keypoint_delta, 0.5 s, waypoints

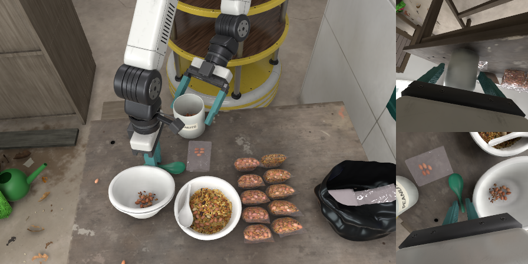R -146 723 433, -2 99 -11, -18 -11 -98, 22. L -50 687 567, -45 50 -74, 85 0 -52, 98. Camera 744, -4 81 59, 100 5 0

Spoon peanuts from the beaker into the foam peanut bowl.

R498511490503498519503504518 L485516477501499499501499498
